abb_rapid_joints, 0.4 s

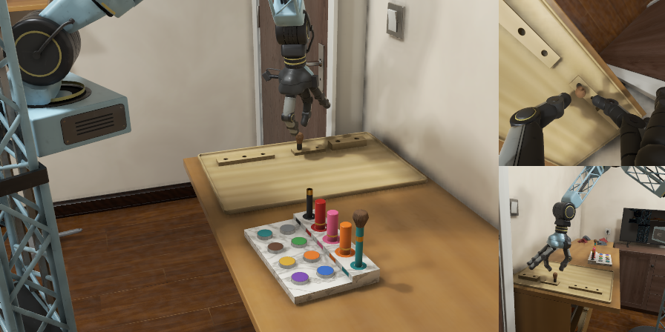R joints 32 52 37 105 -52 34 17, 739 -37 98, 11 3 -99, 93 34 12, 37, tips 0 -32 176, 30 125 157, 0 29 178, -30 122 159. Torso joints 609. Camera -374 -1220 690, 56 72 -41, 78 -63 -4
MoveAbsJ [31.8,52.2,37.2,105.2,-51.6,33.5,16.9], vmax, fine, tool0;
g_MoveTo 37.4;
Set_thumb [0.0,-31.7,176.2];
Set_index [30.3,124.8,156.7];
Set_middle [0.0,29.0,177.9];
Set_ring [-30.3,122.2,159.2];
Set_torso [609.4];

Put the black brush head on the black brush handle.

MoveAbsJ [29.7,55.3,34.0,104.5,-53.8,30.1,18.5], vmax, fine, tool0;
g_MoveTo 37.2;
Set_thumb [0.0,-30.8,176.2];
Set_index [30.3,123.8,156.9];
Set_middle [0.0,29.4,178.0];
Set_ring [-30.3,125.3,156.3];
